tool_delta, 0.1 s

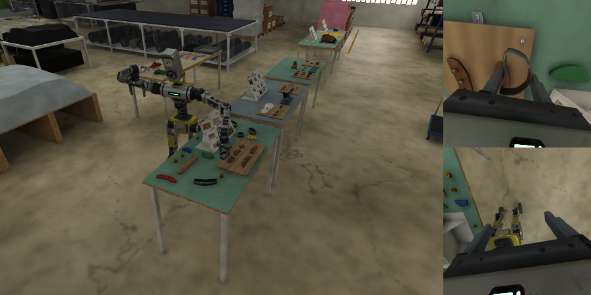R -675 864 2122, 0 100 0, -95 0 32, 110. L 33 1226 1790, 0 100 0, -82 0 57, 55. Base. Camera 1313, 1 54 84, 100 -1 0

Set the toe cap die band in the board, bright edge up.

R495499498500500500500 L495498498500501500490 B473499543
